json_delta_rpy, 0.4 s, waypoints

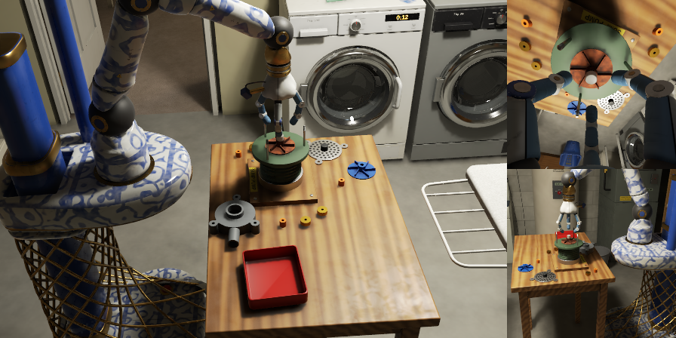R 477 28 993, 0 0 -100, 12 99 0, 59, tips 0 -37 146, 33 19 146, -33 19 146. Base. Camera 410 -1197 1784, -1 80 -61, 100 -3 -4

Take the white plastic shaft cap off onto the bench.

{"arm": {"position": {"x": -0.9, "y": -0.2, "z": -19.7}, "grip": 0.35, "thumb": {"thumb_x": 0.0, "thumb_y": 4.0, "thumb_z": 0.0}, "index": {"index_x": -4.0, "index_y": -2.0, "index_z": 0.0}, "middle": {"middle_x": 4.0, "middle_y": -2.0, "middle_z": 0.0}}, "base": {"forward": 0.0, "left": 0.1, "turn_left": 0.0}}
